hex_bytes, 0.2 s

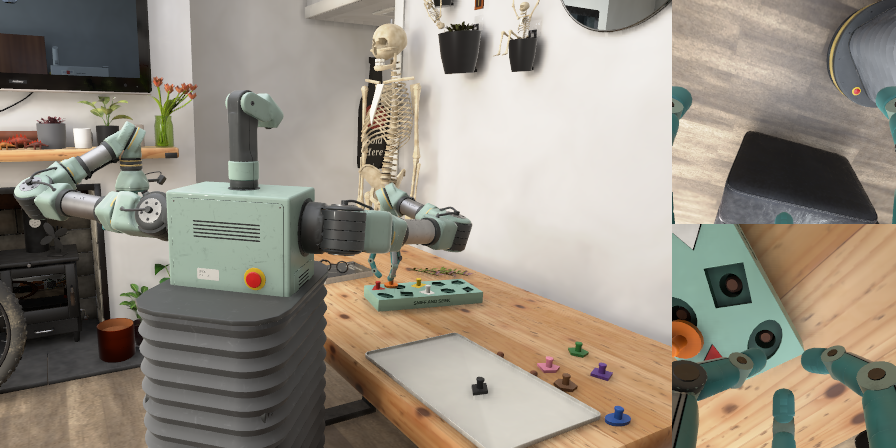R 167 490 1584, 0 100 0, -69 0 -73, 32, tips 0 -24 147, 21 12 147, -21 12 147. L -574 323 1509, 0 100 0, 97 0 -25, 142, tips 0 82 147, 71 -41 147, -71 -41 147. Base. Camera 609, 0 21 98, 100 -2 0

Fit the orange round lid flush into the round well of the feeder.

73069C796800800800C6D800800800800800800800800800800800800800800800000800800800800800800800800800800800800
